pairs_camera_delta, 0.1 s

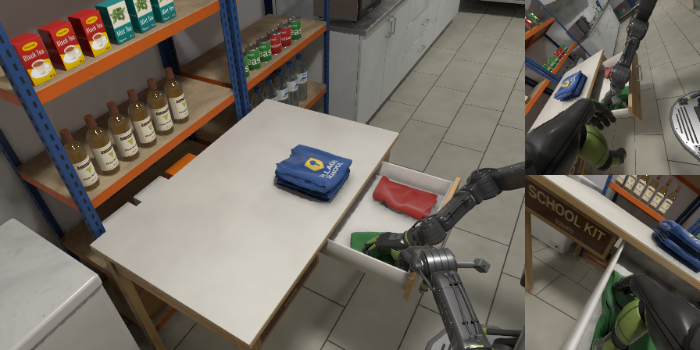R 402 294 1385, -8 79 60, -84 -38 39, 94, tips 15 -8 123, 20 97 126, 4 106 125, -13 106 122, -28 103 103. L 410 269 1066, 9 76 64, -8 65 -76, 49, tips 15 -15 124, 21 -79 125, 4 -79 125, -13 -79 122, -27 -81 109. Base. Camera 1872, -10 -76 -64

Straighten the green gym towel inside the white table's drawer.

R: position x=-2 y=+1 z=+4 rotation rx=-0.2 ry=+0.2 rz=-0.2 grip=-2 thumb thumb_x=+1 thumb_y=+0 thumb_z=+0 index index_x=+0 index_y=-2 index_z=+0 middle middle_x=+0 middle_y=-1 middle_z=+0 ring ring_x=+0 ring_y=+0 ring_z=+0 little little_x=+0 little_y=+2 little_z=-1 | L: position x=+0 y=+0 z=+0 grip=-1 thumb thumb_x=+0 thumb_y=-1 thumb_z=+1 index index_x=+0 index_y=+0 index_z=+0 middle middle_x=+0 middle_y=+0 middle_z=+0 ring ring_x=+0 ring_y=+0 ring_z=+0 little little_x=+0 little_y=+1 little_z=+0 | base forward=+0 left=+0 turn_left=+0.0
